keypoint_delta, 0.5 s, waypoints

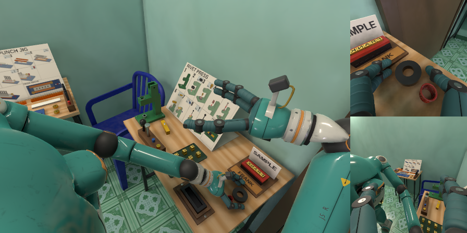R 70 217 309, -85 7 52, 51 -3 86, 126, tips 0 -75 146, 12 74 147, -12 74 147. L 247 652 337, 86 50 -10, -19 13 -97, 71, tips 0 45 145, 12 -44 147, -12 -44 146. Base. Camera 670, 0 63 77, 100 0 0

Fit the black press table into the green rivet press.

R500500500 L499500499507496531495504470t500480498i500516499m500517499 B500500500
